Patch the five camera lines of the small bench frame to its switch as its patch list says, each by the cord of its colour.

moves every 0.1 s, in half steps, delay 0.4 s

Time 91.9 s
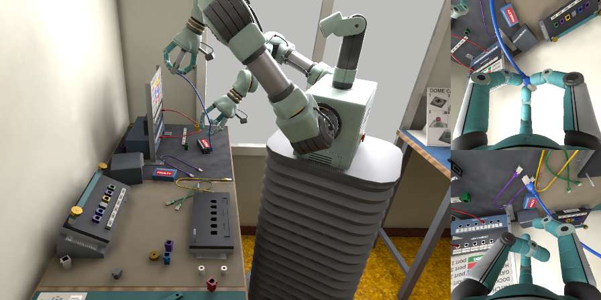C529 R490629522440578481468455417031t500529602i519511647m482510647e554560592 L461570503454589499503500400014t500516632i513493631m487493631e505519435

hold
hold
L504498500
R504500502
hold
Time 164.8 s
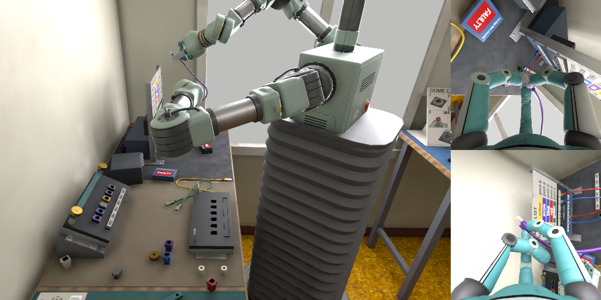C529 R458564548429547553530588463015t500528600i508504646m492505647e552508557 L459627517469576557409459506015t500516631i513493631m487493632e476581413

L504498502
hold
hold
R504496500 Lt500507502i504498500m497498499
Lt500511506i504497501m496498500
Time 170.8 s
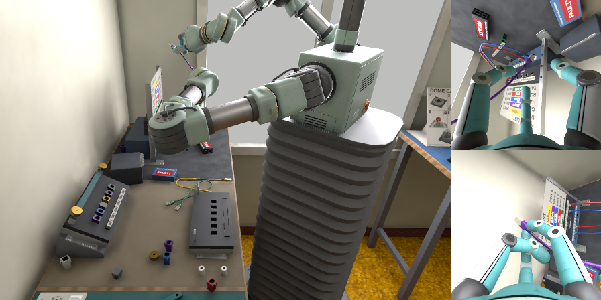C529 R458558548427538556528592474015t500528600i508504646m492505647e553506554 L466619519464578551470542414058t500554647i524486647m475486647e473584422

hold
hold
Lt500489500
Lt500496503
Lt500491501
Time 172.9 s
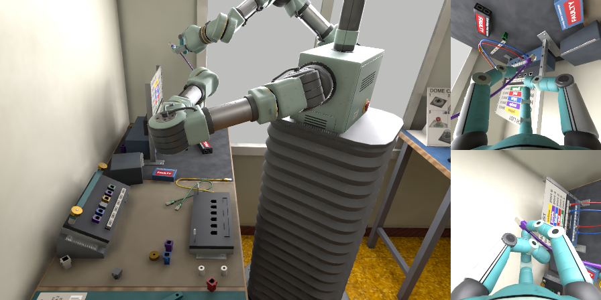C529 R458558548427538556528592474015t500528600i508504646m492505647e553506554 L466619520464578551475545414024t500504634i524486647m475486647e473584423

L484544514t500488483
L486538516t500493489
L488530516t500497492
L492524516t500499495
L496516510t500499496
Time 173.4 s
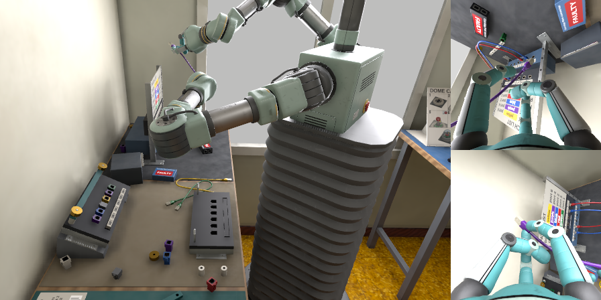C529 R458558548427538556528592474015t500528600i508504646m492505647e553506554 L464623521464578552475545414036t500479616i524486647m475486647e474587422

hold
hold
hold
Lt500500501
L502496502
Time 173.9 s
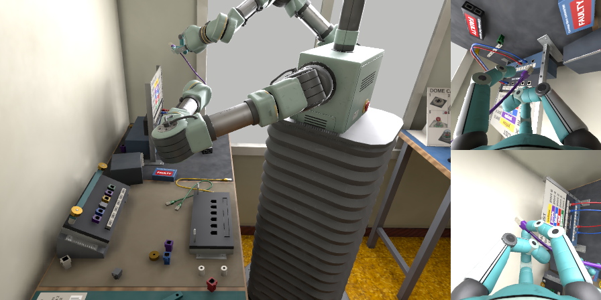C529 R458558548427538556528592474015t500528600i508504646m492505647e553506554 L461630523465577552475546415041t500472602i524486647m475486647e475592423

Li491505500m508505500
Li493504502m507504502
Li493504501m507504501
Li491505499m509505499
Li489506497m511506497
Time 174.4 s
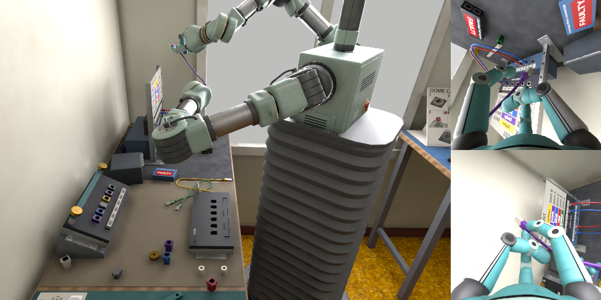C529 R458558548427538556528592474015t500528600i508504646m492505647e553506554 L461631524464577552475546415041t500472602i524486647m475486647e475592424

Li489506497m511506497
Li492505497m509506497
Li491505496m511506496
Li487505494m513506494
Li486503494m515504493
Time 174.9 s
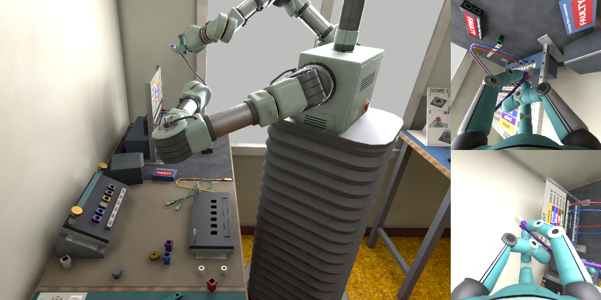C529 R458558548427538556528592474015t500528600i508504646m492505647e553506554 L461630524464577553475546415020t500472602i511494646m489493647e475592424

Lt500500498i483501492m517503490
Li481499490m519501490
Li480498490m520499490
hold
hold
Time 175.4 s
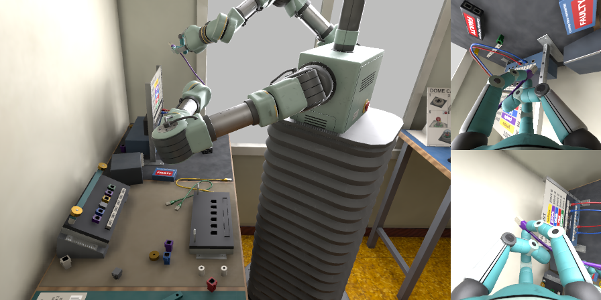C529 R458558548427538556528592474015t500528600i508504646m492505647e553506554 L461630524464577553475546415015t500472602i509499646m491498646e475592424

hold
R504502510500498500500 L502492508494506502500
R503508522498496498500 L500488516484514502500
R503516540498494498500 L499482528474522503500
R501522554498492498500 L495478538464526503500
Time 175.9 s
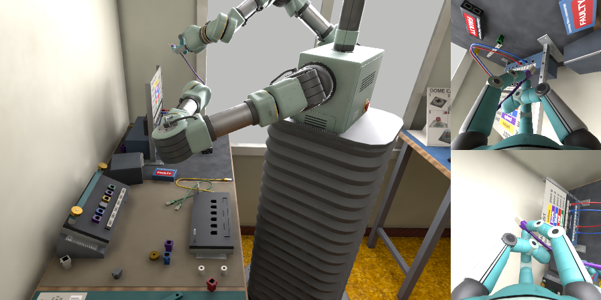C529 R458558548427538556528592474015t500528600i508504646m492505647e553506554 L461630524464577553475546415016t500472600i509496646m492496647e475592424

R502530570498488496500 L495476544460530503500
R500534582498486496500 L495474546458532505500
R500538590496484494500 L495476544458532507500
R500540594496484494500 L495476544458532509500
R500542596496484494500 L495478542458532511500
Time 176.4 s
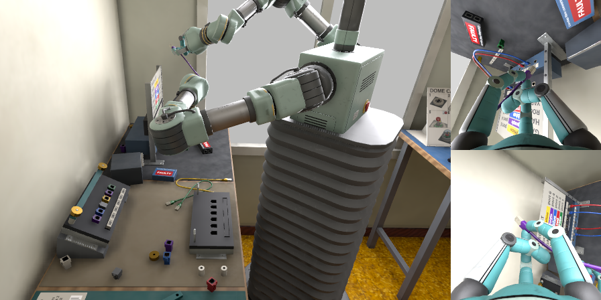C529 R458561554425539554530592474015t500528600i508504646m492505647e553507560 L460629527469583545466535413016t500472600i509496646m492496647e472589430

R500544596498484494500 L497480542460532513500
R500544596498482496500 L497482542460532515500
R500544596498482496500 L497484544460532515500
R500550592496480494500 L497486544460532517500
R500558586496478494500 L497488544462532519500
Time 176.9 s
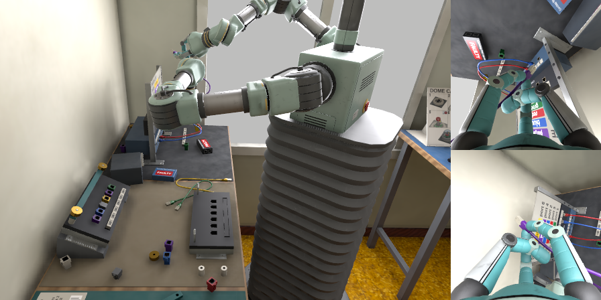C529 R457569571422543545536590475015t500528600i508504646m492505647e556513578 L459625536472592527446509416016t500472600i509496646m492496647e467581449

R500570570494474492500 L497490544462532521500
R499580556494470492500 L497492542465532523500
R499586544492466490500 L497494542465532525500
R499588540494466488500 L497498542467534527500
R499586536494466488500 L497500542469534529500
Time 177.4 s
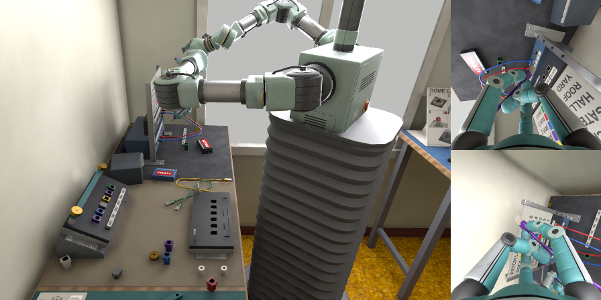C529 R456579588419547534542588478015t500528600i508504646m492505647e562523595 L457623544467594509430482431016t500472600i509496646m492496647e468573467

R499580534496470490500 L499502542469534529500
R501570528496474492500 L499504540471532529500
R501556522496478494500 L497506538471532531500
R502542516498482494500 L497508538473532533500
R502530510498488496500 L497512538475532535500
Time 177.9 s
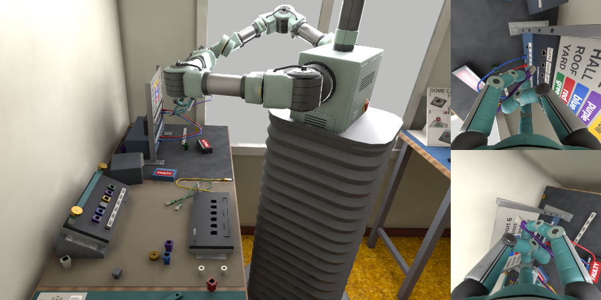C529 R455596597417555514553584485015t500528600i508505646m492505647e566534605 L456623552452588497422456455016t500472600i509496646m492496647e471570482

R502516504 L495522536477532535500
L493536534479530533500
L489558524485522524500
L484576514490514514500
L480586504
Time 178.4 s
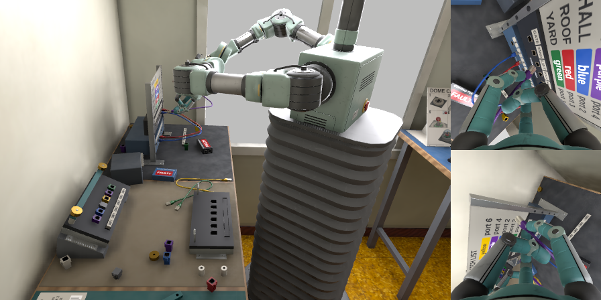C529 R454607601419558502558581490015t500528600i508505646m492505647e565538606 L454625560434575494427434482016t500472600i508496646m492496647e477572494

L478590499
L476588497
L478584499
L478572511
L483560526
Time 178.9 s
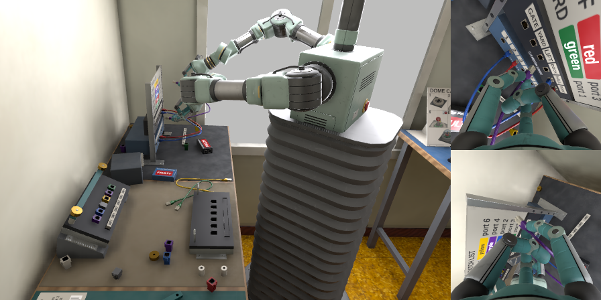C529 R454607601419558501558581490015t500528600i508505646m492505647e564539606 L451637564424565496435424496016t500472600i508496646m491496647e481582499

L487546540
L493534546
L497530536
L501530522
L500522508
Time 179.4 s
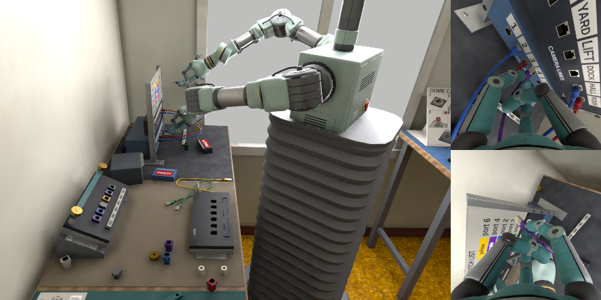C529 R454607601419558501558581490015t500528600i508505646m492505647e564539606 L446652566424565496435424496016t500472600i508496646m491496647e485591500

hold
hold
hold
hold
hold
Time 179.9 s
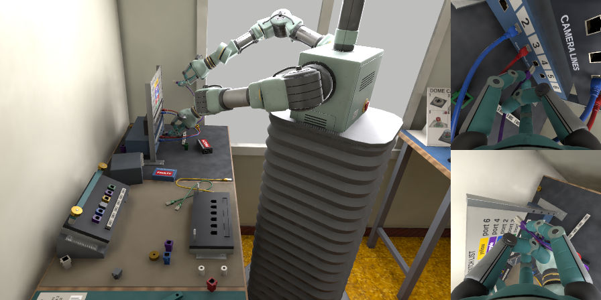C529 R454607601419558501558581490015t500528600i508505646m492505647e564539606 L445659572424565496435424496016t500472600i508496646m491496647e492595508

hold
R502500494 L502496494
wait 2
L502496494
hold
R504498496
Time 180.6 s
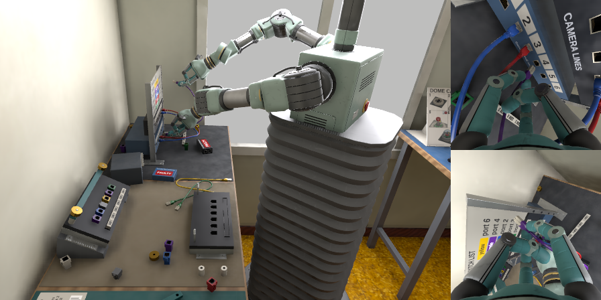C529 R454607601419558501558581490015t500528600i508505646m492505647e564539606 L445659572424565496435424496016t500472600i508496646m491496647e492595508

hold
L502496496500500502500
L500496494498502504500
L500494494498504506500
L496492492498506506500
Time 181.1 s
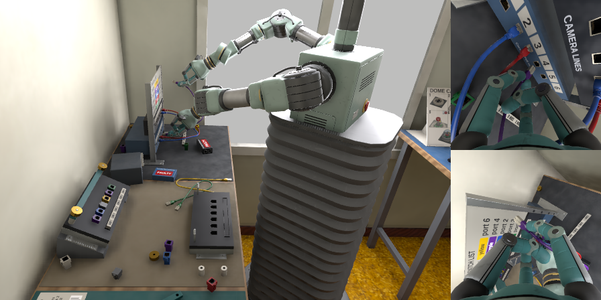C529 R454608601419558501558581490015t500528600i508505646m492505647e564539606 L445659572424565496435424496016t500472600i508496646m491496647e492595508

L496492492498506506500
L496494494
L498496496
hold
hold
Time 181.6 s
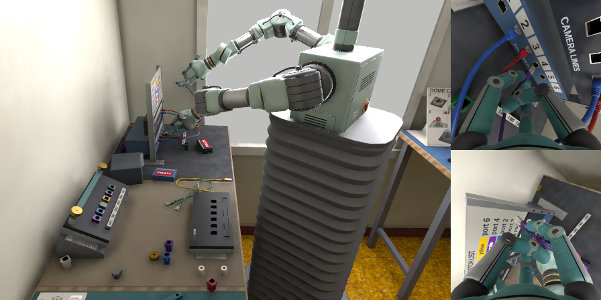C529 R454608601419558501558581490015t500528600i508505646m492505647e564539606 L444658572423563497437423498016t500472600i508496646m491496647e492595507

hold
L500496496
L496496496
L492494496500500498500
L492494496
L494496496
hold
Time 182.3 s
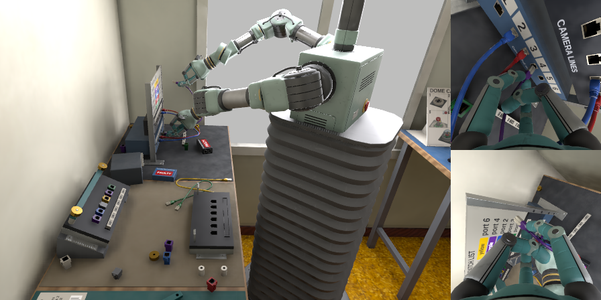C529 R454608601419558501558581490015t500528600i508505646m492505647e564539606 L444658571422562498438422500016t500472600i508495646m491496647e491595506

hold
L500496496
hold
hold
L496496494
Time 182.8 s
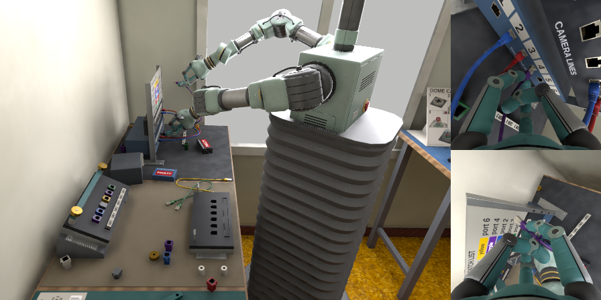C529 R454607601419558501558581490015t500528600i508505646m492505647e564539606 L442658571422563498437422500016t500472600i508495646m491495647e491595506

L492494494500502500500
L492494494
hold
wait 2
L492494494
L488494492500500502500
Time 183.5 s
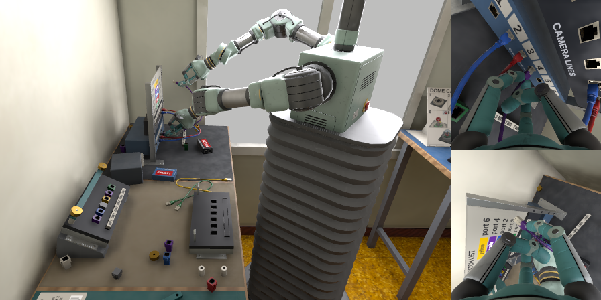C529 R454607601419558501558581490015t500528600i508505646m492505647e564539606 L442658571423563499437422500017t500472600i508494647m491495647e490595506

L486492490498502502500
L484492490
Lt500500502
hold
Lt500501499i481505489m520505489
hold
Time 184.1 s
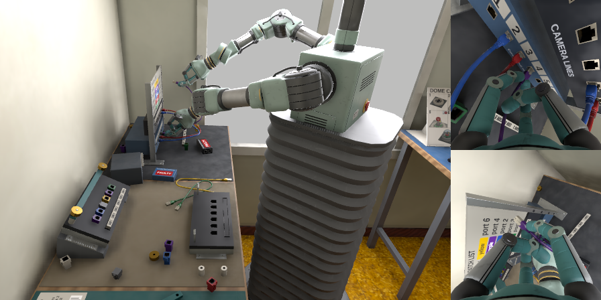C529 R454607601419558501558581490015t500528600i508505646m492505647e564539606 L441658571422563499437422501017t500472600i508493647m491494647e490594506

Li485504492m516504491
Lm516504492
hold
L490496490500502500500
L490494488
L488494488500502502500
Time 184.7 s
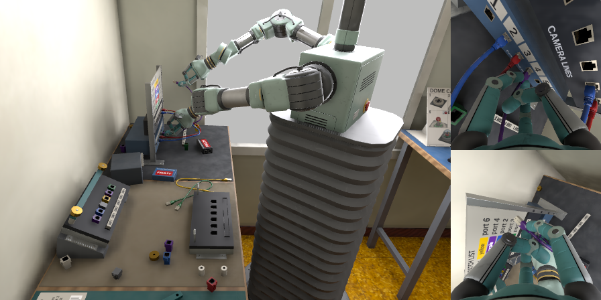C529 R454607601419558501558581490015t500528600i508505646m492505647e564539605 L441657571422563499437422502018t500473600i508492647m491493647e490594505

L490494490
hold
hold
L496498492
L502498494
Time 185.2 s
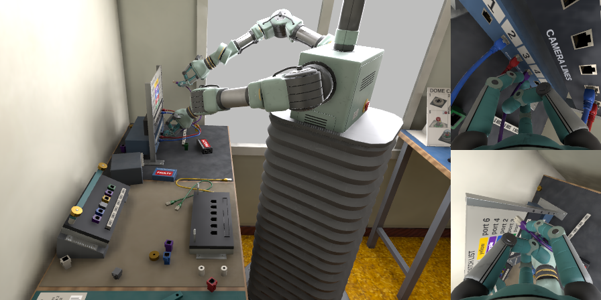C529 R454608601419558501558581490015t500528600i508505646m492505647e564539606 L440657571423563500437423503018t500473600i507492647m490492647e489594504

L506500496
L510500498
Lt500499501
hold
Lt500499502i485502493m517503492
hold
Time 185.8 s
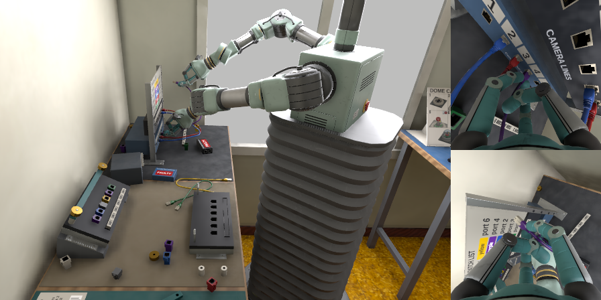C529 R454608601419558501558581490015t500528600i508505646m492505647e564539605 L440657571422563500437422503018t500473600i507492647m490493648e489594505

Lm516502492
Lt500501498
Li504497499m497497500
Li507496499m493496499
hold
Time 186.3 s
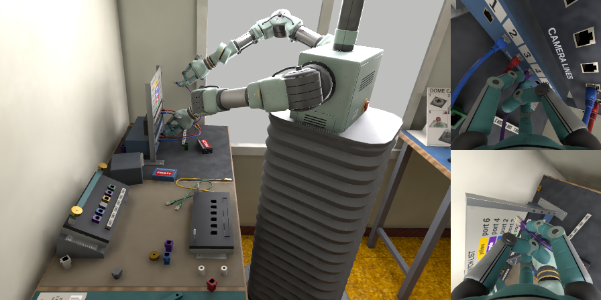C529 R454608601419558501558581490015t500528600i508505646m492505647e564539606 L440657571422562500438422503018t500472602i508494647m490494647e489594505

Li507495499m493496499
Lt500500501i508495502m496498501
L504498496t500499501i507497502
Lt500499502
Lt500499502i505498502m501500500
hold
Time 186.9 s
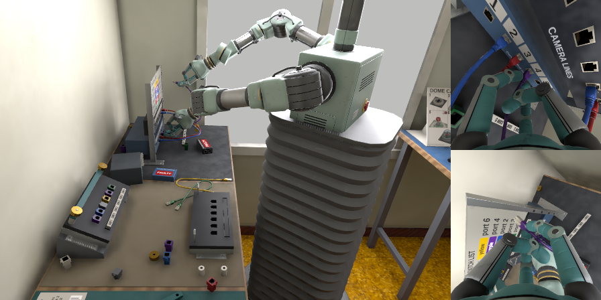C529 R454607601419558501558581490015t500528600i508505646m492505647e564539606 L440657571422562500438422503025t500473600i512492644m484490646e489594505

hold
R506502484500498498500 L518484494
R505508470500498496500 L536472493
R509514450500496492500 L558452491500502500500
R508518434502496490500 L570440486500504500500
R510524418502494488500 L571432462500510498500e461472461
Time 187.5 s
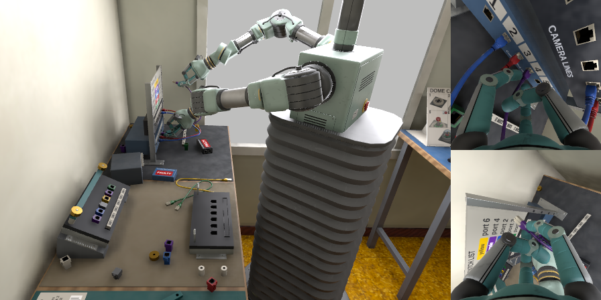C529 R454608601419558501558581490015t500528600i508505646m492505647e564539606 L440657571422562500438422503028t500471602i514492645m482489647e489594505

R512528408500494488500 L564434434500518498500e444468433
R512532402500494488500e465512471 L544444397500528496500
R512534398500494486500e469522477 L525456367500536496500
R512534396500494486500e467530477 L510464348498540494500
R513532394500494486500e461526469 L504468340498544494500
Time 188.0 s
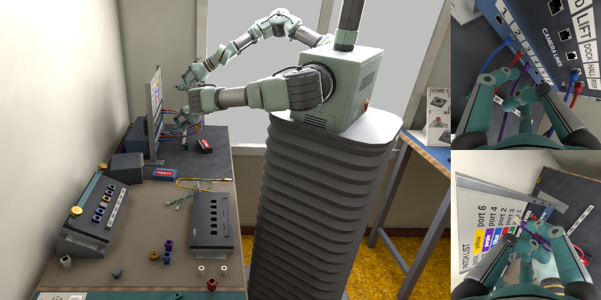C529 R455610592421562499562578492015t500528600i508505646m492505647e562538603 L450650570422563502438422504031t500471602i518490646m482489647e486592502

R513534394500494486500 L502470338498544494500
R514532398502494486500 L504472338498546494500
R514532398500494486500 L504470340500546494500
R510534404500494486500 L506470342498546496500
R504536412500494488500e455518443 L504468344498544496500
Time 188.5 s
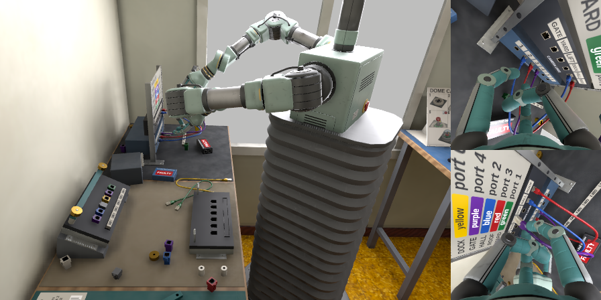C529 R457617574427568496569573494015t500528600i508505646m492505647e557541599 L455641547426565519438424518031t500471602i518490646m482489647e471585474

R494540422500494488500e457542453 L506468346498544496500
R483544442 L504468346498546494500
R471546461 L506470348498546494500
R461544479e467564465 L505470360498544496500
R456538489e473568471 L505472374498538498500
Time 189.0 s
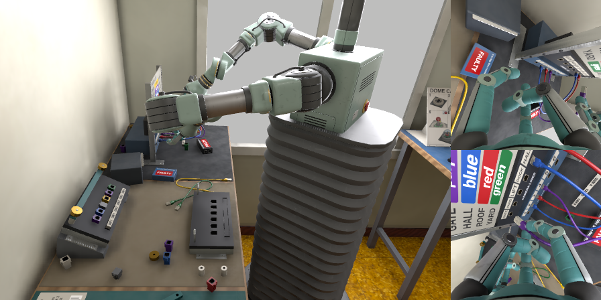C529 R458624554434575494575566497015t500528600i508504646m492506647e548542589 L456637517437568539444426537031t500471602i518490646m482489647e469577431

R460526495500500500500e477562475 L504476402500530498500
R466516499e481544474 L504482430500522498500
R478506501e485526478 L503488460500514500500
Re492514486
hold
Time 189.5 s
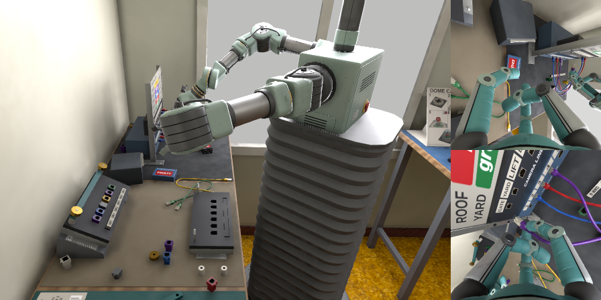C529 R452633546437577493578563498015t500528600i508504646m492506647e542552582 L457632489453570553454429553031t500471602i518490646m482489647e489568391

hold
hold
hold
hold
hold
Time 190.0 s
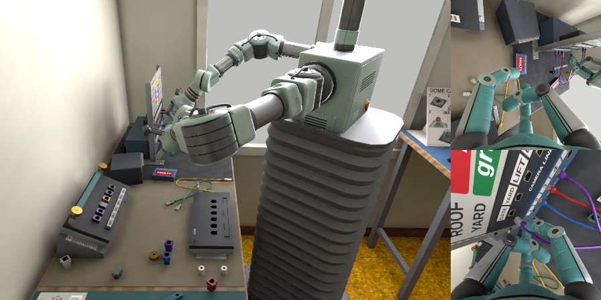C529 R447636546437577492578563499015t500528600i508504646m492506647e540557579 L457630480459571558459429558031t500471602i518490646m482489647e499566381

R506496504 L506498504
hold
hold
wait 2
R500498500496506504500
R496498498494512506500
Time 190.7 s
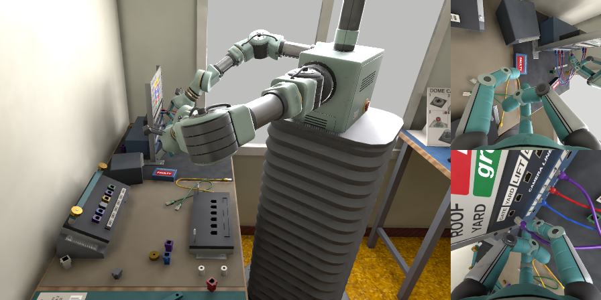C529 R447635546437577493578563499015t500528600i508504646m492506647e540557580 L457630480459571558459429558031t500471602i518490646m482489647e499566381

R492500498492514506500
R488498498494510506500
hold
hold
hold
hold
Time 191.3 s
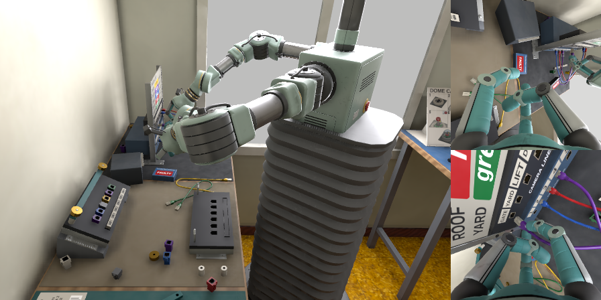C529 R446635546435576493576565494015t500528600i508504646m492506647e540558580 L457630480459571558459429558031t500471602i518490646m482489647e499566381

hold
R500498498
R496498498498502500500
R494498498
R494496498
hold
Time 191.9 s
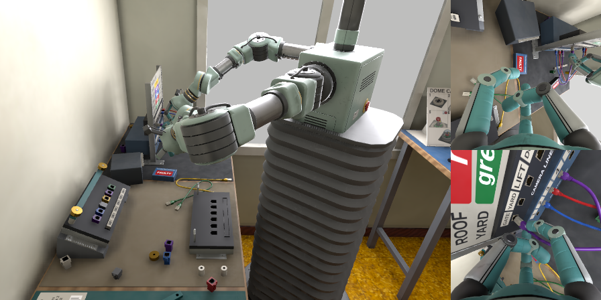C529 R444635546434575494575566491015t500528600i508504646m492506647e540559579 L457630480459571558459429558031t500471602i518490646m482489647e499566382

hold
R500498498
R500498498
hold
hold
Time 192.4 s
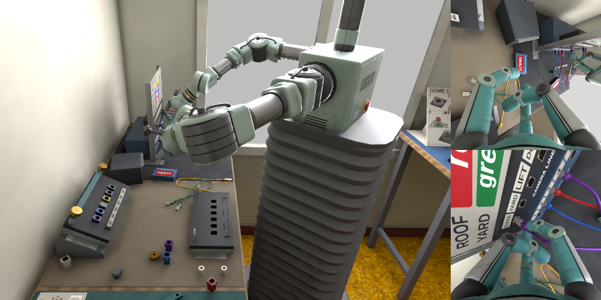C529 R443636546434575494575565490016t500528600i509505647m492508647e539560578 L457630480459571558459429558031t500471602i518490646m482489647e499566382

R504498498i483499492m517496491
R508496498
R510496498500502500500
R510496498498504498500
Rt500500501
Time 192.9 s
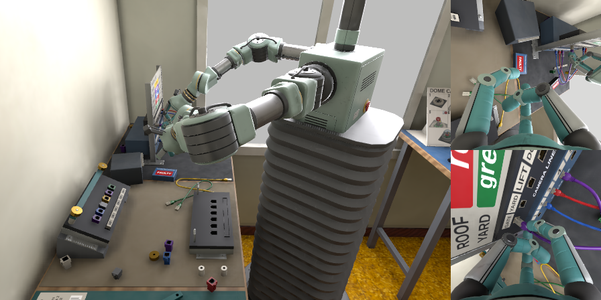C529 R443636546434575494575565490017t500528600i509505647m493508647e539560578 L457630480459571558459429558031t500471602i518490646m482489647e499566382

hold
hold
hold
hold
hold
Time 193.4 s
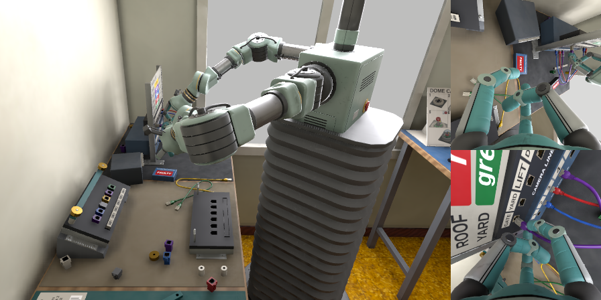C529 R444636546434575494575565489017t500528600i510505647m493508647e539560578 L457630480459571558459429558031t500471602i518490646m482489647e499566381

R506496500498504500500
R506496500494510500500
R508496500492512500500
R506496502492512498500
hold
hold
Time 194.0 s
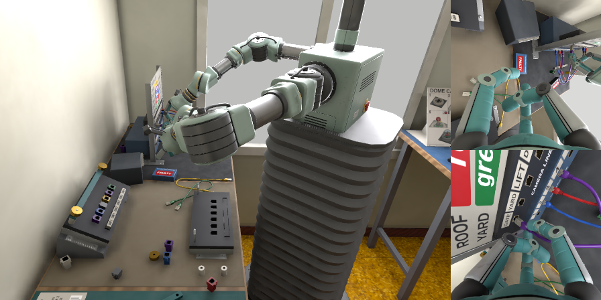C529 R444636546435575494575565488017t500528600i510505647m493508647e539559578 L457630480459571558459429558031t500471602i518490646m482489647e499566381

R504496500500502500500
hold
hold
hold
R502498500500502502500
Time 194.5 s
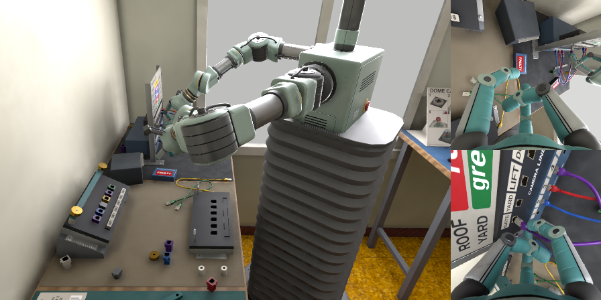C529 R444635546435576495575563481017t500528600i510505647m493508647e539560578 L457630480459571558459429558031t500471602i518490646m482489647e499566382

R498498498
R496498498
R496496498
R498496500
hold
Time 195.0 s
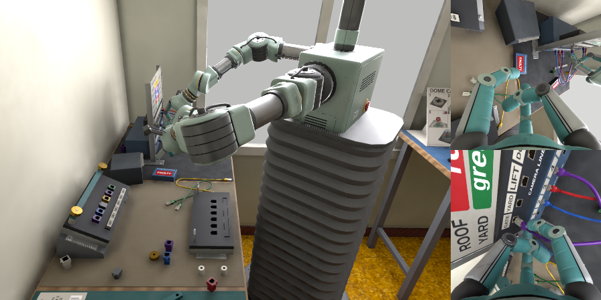C529 R444635546435576496575564480017t500528600i510505647m493508647e539559578 L457630480459571558459429558031t500471602i518490646m482489647e499566381

hold
hold
R504498500
R508498500
R510498500498502500500
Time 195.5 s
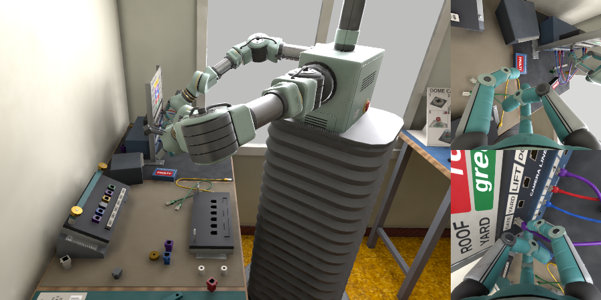C529 R443635546434575496574564480017t500528600i510505647m493509647e539560577 L457630480459571558460429558031t500471602i518490646m482489647e499566382

R510498500
R510496500
R508496500498502500500
hold
hold
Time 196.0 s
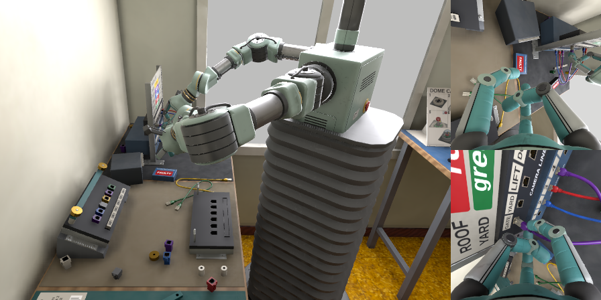C529 R443636546434575496574564479017t500528600i510505647m493509647e539560577 L457630480459571558459429558031t500471602i518490646m482489647e499566382

hold
R504496500498502500500
R504496500498506500500
hold
hold
hold
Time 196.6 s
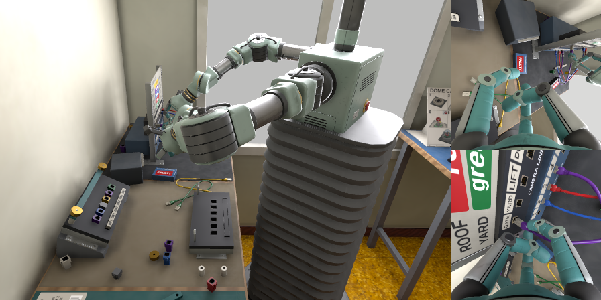C529 R444635546434575496574563478017t500528601i510505647m493509647e539560578 L457630480459571558459429558031t500471602i518490646m482489647e499566381

hold
R502496500
R500496500
R496496500
R496498500
hold
